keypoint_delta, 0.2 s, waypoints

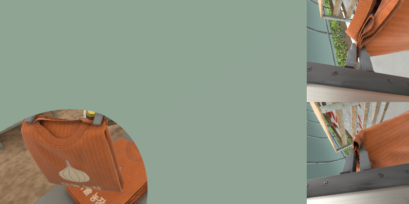R -388 340 454, -17 49 -85, 10 87 48, 9. L -179 338 422, -16 49 -85, 10 87 48, 8. Base. Camera 750, -4 56 83, 100 8 0

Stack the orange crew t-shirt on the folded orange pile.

R505503502480508509482499505 L502502483483499504481508508 B500500500
